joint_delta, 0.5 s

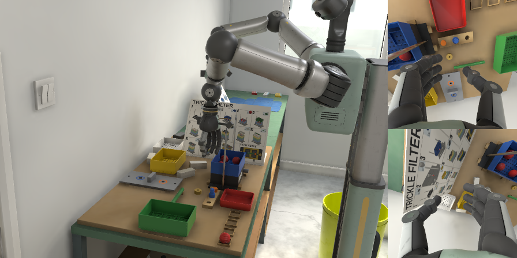R joints 132 38 -140 90 -70 32 17, 574 -341 330, -1 -1 -100, -45 89 0, 44, tips 0 -32 145, 23 30 147, 0 30 147, -23 30 147. L joints 111 19 -118 108 -68 13 72, 475 92 210, -2 7 -100, 25 97 7, 42, tips 0 30 145, 23 -28 147, 0 -29 147, -23 -28 146. Torso joints 771. Base. Camera 151 1503 739, 25 -92 -29, -96 -28 4

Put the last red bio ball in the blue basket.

R499500500500500499500501t500500500i500501500m500500500r500501500 L500690434650523398496501t500500500i500500500m500500500r500500500 B500500500
